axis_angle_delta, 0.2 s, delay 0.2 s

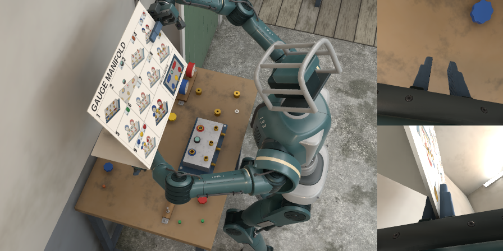R 518 23 642, -2 100 -1, -87 -2 50, 3. L 566 208 65, 21 12 -97, 50 -87 0, 28. Base. Camera 80 984 1784, 17 -51 -85, -95 -30 -1

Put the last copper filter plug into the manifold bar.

right position: 0.0 0.0 0.1; rotation: 1.00 0.07 0.03 0.8; gripper: 0.0
left position: 7.3 5.7 -0.8; rotation: -0.77 0.63 0.03 1.1
